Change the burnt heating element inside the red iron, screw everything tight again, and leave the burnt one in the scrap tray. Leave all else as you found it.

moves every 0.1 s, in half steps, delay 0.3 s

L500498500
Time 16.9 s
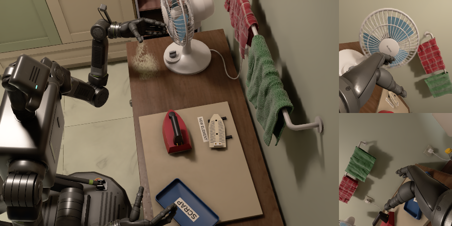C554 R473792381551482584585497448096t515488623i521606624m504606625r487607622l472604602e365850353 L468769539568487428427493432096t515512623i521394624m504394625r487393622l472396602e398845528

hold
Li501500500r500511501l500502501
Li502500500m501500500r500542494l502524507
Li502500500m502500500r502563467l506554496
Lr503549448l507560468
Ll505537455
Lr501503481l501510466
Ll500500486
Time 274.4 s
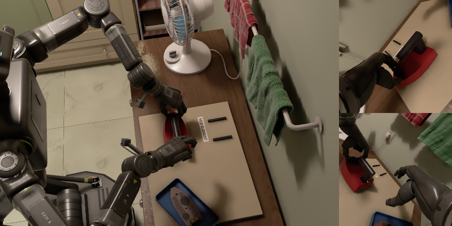C554 R493794421529592524572462558079t515499625i524594625m506594625r490540566l478539559e429752323 L484814475499600500400499510027t515474624i524432626m507433625r490458560l478459554e421745543

L496502500500390500500t500495500i500506500m500505500l500500503
L496500500500406500500i500506500
L496500500501438502500t500496500i500505500m500505500
L497498502501470502500t500499500i500502500m500501500
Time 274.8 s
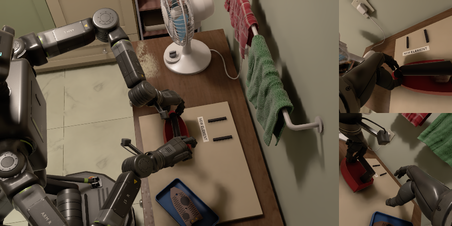C554 R493794421529592524572462558079t515499625i524594625m506594625r490540566l478539559e429752323 L485814475500600500425499434033t515477624i524429626m507429625r490460564l479461558e430748527

Lt501495499i499502499m500501499r500499498l500500498
Lt501496499r500500497l501500497
L498498501500518500500t501494499i500503499m500502500r500500497
L499498503502548499500r500500497l501499497e491482533
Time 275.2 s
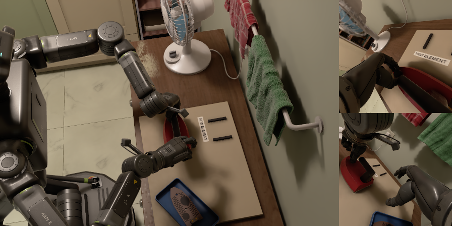C554 R493794421529592524572462557079t515499625i524594625m506594625r490540566l478539559e429752324 L485814474499600500463500407023t515473624i524435626m507435625r490460566l479461560e434752517

L499498503499580498500t500495499i500504499r500500497
L497498504500602500500t500494499l500500498e471472578
L497498504500614500500m500502499r500499498l500499498
L498500501500620500500e452480591
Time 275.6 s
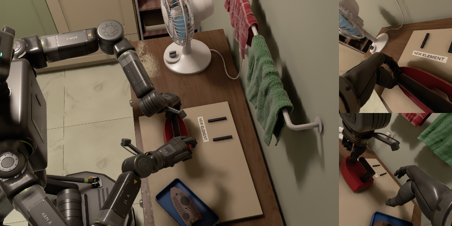C554 R493794421529592524572462558079t515499625i524594625m506594625r490540566l478539559e429752324 L485814474499600500451500413021t515472624i524436625m507436625r490460562l479461556e433751519

L498500501500618500500r499499498
L497500502500616500500r499499498l500500499e452486570
L497500502498608501500
L497500502498592501500
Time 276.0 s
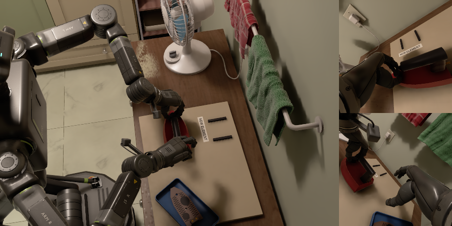C554 R493794421529592524572462558079t515499625i524594625m506594625r490540566l478539559e429752323 L485815475499600501405499469020t515471624i524436625m507437625r491459560l479459554e426746536

L497498502497566499500
L498498501497534499500
hold
Le500496500
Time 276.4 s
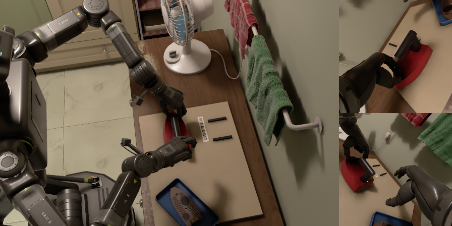C554 R493794421529592524572462558079t515499625i524594625m506594625r490540566l478539559e429752323 L485815475499600501409499541020t515471624i524435625m507436625r490458558l478459553e419744546

hold
hold
L496498500t499496499
L496498500500496500500t500499500i500501500m500501500
